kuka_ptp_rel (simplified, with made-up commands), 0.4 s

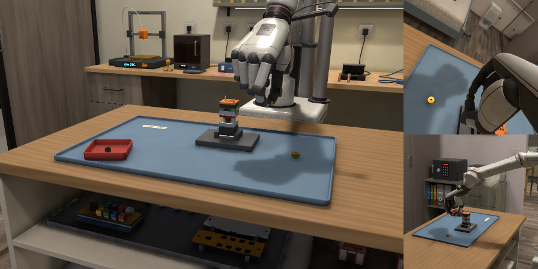R joints -15 15 96 -34 44 26, 696 136 119, -3 1 -100, 99 -16 -3, 3, tips 24 48 154, 26 83 157, 9 63 92, -15 59 82, -31 58 74. Torso joints 372. Base. Camera 1500 342 312, -87 -40 -30, -42 91 1

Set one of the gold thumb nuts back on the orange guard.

PTP_REL {A1 2.37, A2 -5.49, A3 0.54, A4 -8.16, A5 10.95, A6 8.68}
GRIP(0.0)
